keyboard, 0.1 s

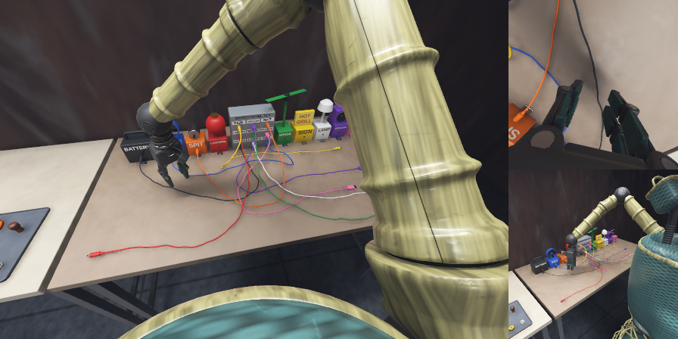R -273 509 490, -5 100 6, -72 0 -69, 46. Base. Head -13 44. Camera 589, 0 70 71, 100 0 0

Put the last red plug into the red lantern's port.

> a11 f1 s16 q4
